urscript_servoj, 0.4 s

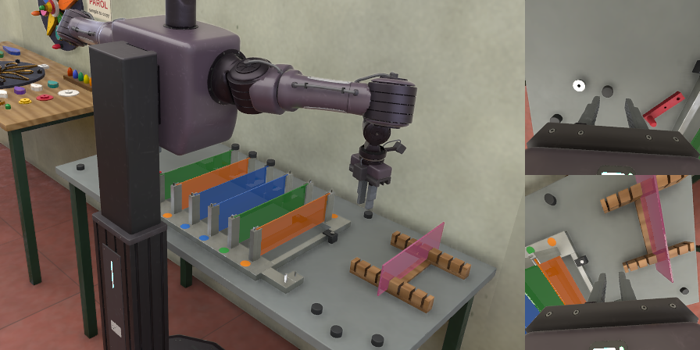R joints 113 76 -128 116 -73 -2 -37, 385 -356 182, 0 0 -100, -26 -97 0, 22. L joints 95 92 -127 102 -58 -7 -77, 313 486 75, -1 0 -100, 9 -100 0, 45. Torso joints 784. Base. Camera -792 -1054 891, 66 61 -44, 69 -72 6
servoj([1.9727, 1.3239, -2.2345, 2.0200, -1.2807, -0.0344, -0.6525]) # right
rq_move(203) # right
servoj([1.6535, 1.6120, -2.2253, 1.7812, -1.0140, -0.1147, -1.3434]) # left
rq_move(150) # left
set_torso([0.784])
set_base([0.000, 0.000, 0.0000])

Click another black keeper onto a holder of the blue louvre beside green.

servoj([1.6152, 1.5926, -2.2506, 1.7321, -0.9441, -0.0974, -1.3725]) # left
